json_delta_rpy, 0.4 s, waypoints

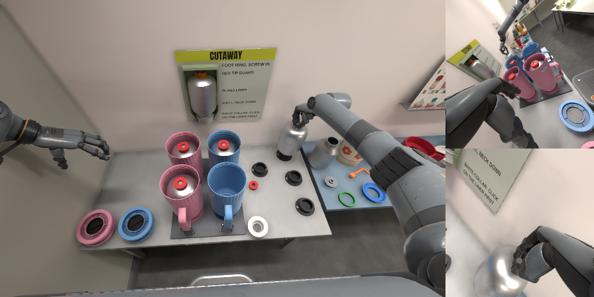R 726 -381 248, 0 0 -100, 96 26 0, 9, tips 17 33 124, 25 58 125, 6 57 125, -13 41 66. L 479 407 378, 1 0 -100, -32 95 0, 96, tips 17 13 122, 29 -106 123, 6 -107 125, -18 -107 121. Base. Camera 125 -4 869, 61 -3 -79, -5 -100 0

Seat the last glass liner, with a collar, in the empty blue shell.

{"right": {"position": {"x": -1.3, "y": 0.3, "z": 26.7}, "rotation": {"roll": 0.0, "pitch": 0.1, "yaw": 0.5}, "grip": 0.00, "thumb": {"thumb_x": 3.0, "thumb_y": 24.9, "thumb_z": -10.5}, "index": {"index_x": -1.0, "index_y": -15.2, "index_z": -6.3}, "middle": {"middle_x": 0.0, "middle_y": -12.2, "middle_z": -6.3}, "ring": {"ring_x": 0.0, "ring_y": 0.0, "ring_z": -4.1}}, "left": {"position": {"x": 0.1, "y": 0.1, "z": 0.0}, "thumb": {"thumb_x": -0.2, "thumb_y": 0.2, "thumb_z": 0.5}, "index": {"index_x": -0.3, "index_y": 0.0, "index_z": 0.1}, "middle": {"middle_x": 0.0, "middle_y": -0.2, "middle_z": 0.0}, "ring": {"ring_x": 0.2, "ring_y": -0.2, "ring_z": -0.1}}}
